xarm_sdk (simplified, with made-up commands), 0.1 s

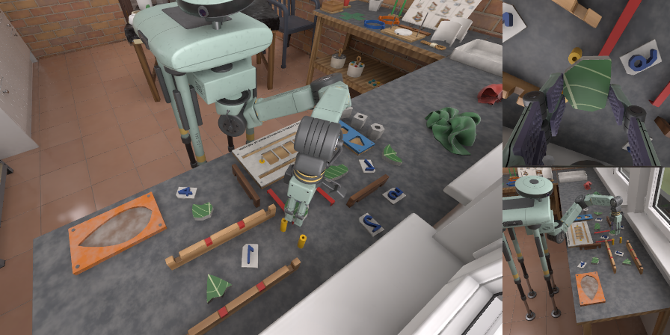R 688 -68 114, 0 0 -100, -46 89 0, 50. Base. Camera 892 -334 638, -57 34 -75, 54 84 -2
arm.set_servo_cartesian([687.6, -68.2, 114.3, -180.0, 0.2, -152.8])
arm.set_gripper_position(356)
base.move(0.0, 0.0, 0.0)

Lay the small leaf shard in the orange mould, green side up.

arm.set_servo_cartesian([657.9, -122.9, 114.6, -180.0, 0.2, -168.8])
arm.set_gripper_position(268)
base.move(-0.2, 0.2, 0.0)
